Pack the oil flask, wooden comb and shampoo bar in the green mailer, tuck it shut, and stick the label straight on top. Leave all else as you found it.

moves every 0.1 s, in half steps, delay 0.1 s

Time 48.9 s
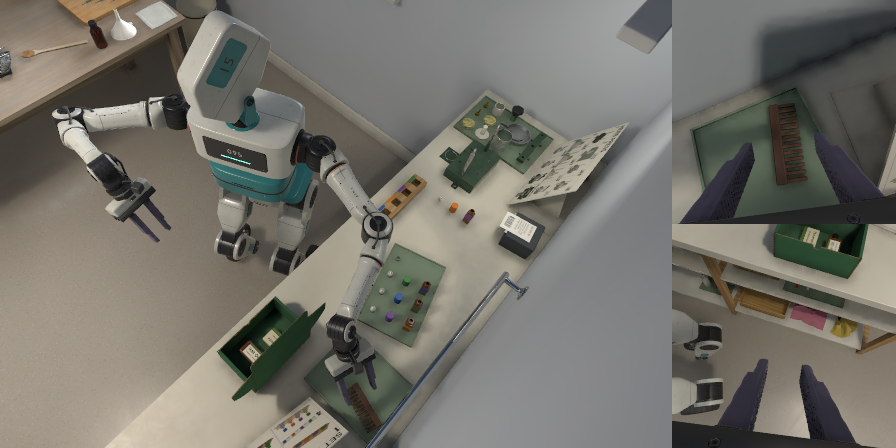C561 R389822415539588474446500416039e317784488 L540853304527585455414500449074e546791405

L503556488
L502554492
L501550496
L500544498
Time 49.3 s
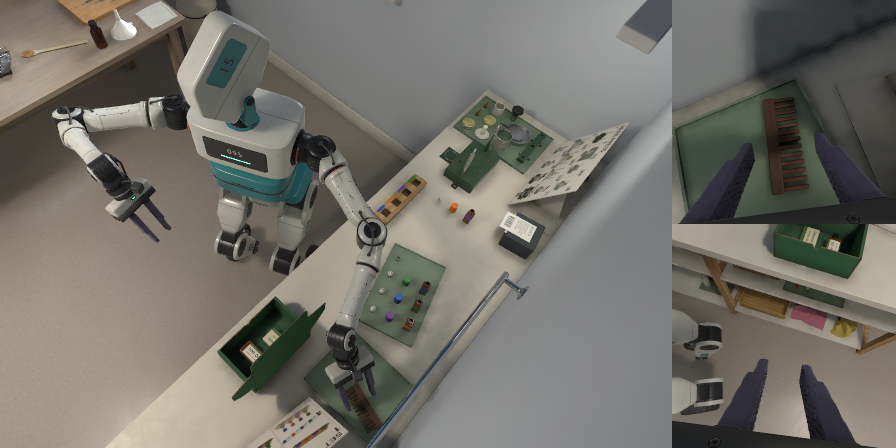C561 R389822415539588474446500416039e317784488 L541865302527585455414501449074e543796404

L502534499
L500522500
L498510500
hold
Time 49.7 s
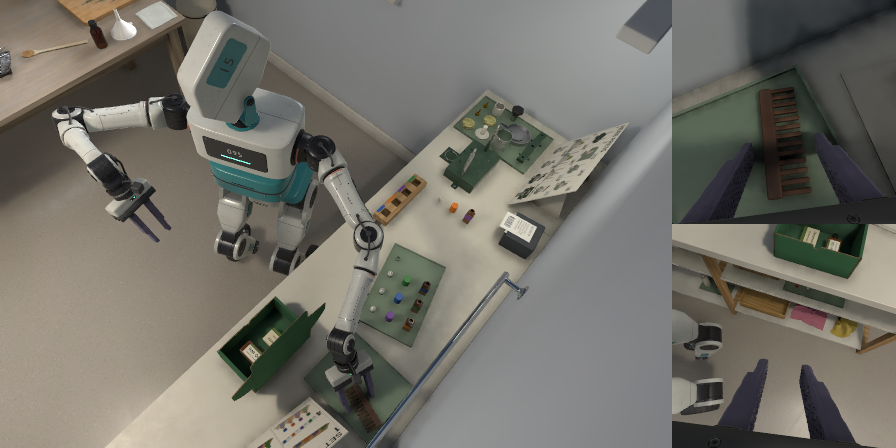C561 R389822415539588474446500416039e317784488 L541871302527585455414500449074e542799403

hold
L500504500500500500464
hold
hold
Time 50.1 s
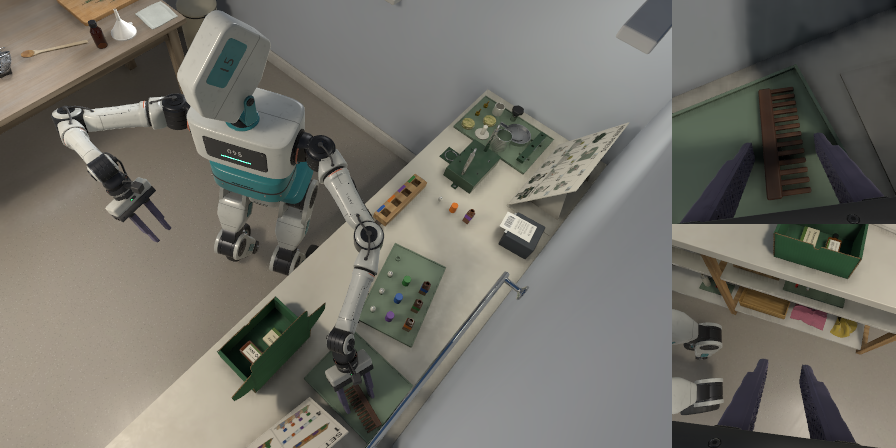C561 R389822415539588474446500416039e317784488 L541871302527585454414500449074e543799404

hold
hold
hold
hold
L501496502
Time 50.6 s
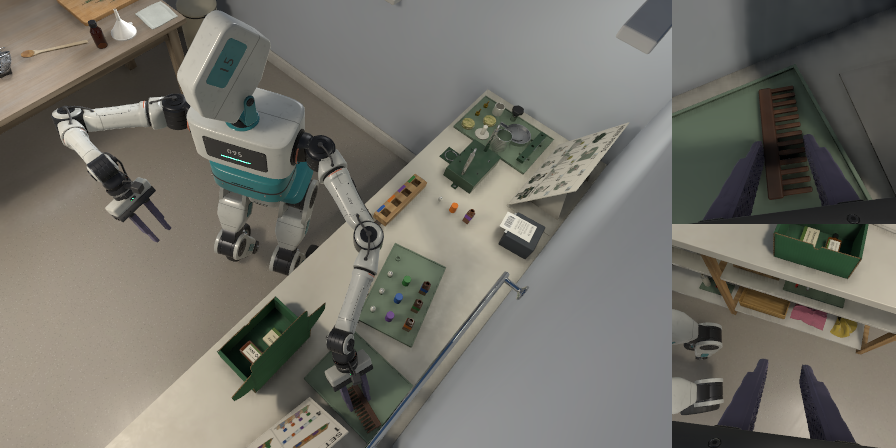C561 R389822415539588474446500416039e317784488 L541871302527585454414500449049e542799404

L499486504
L497466503
L497448505e515468508
L496434509e517464506
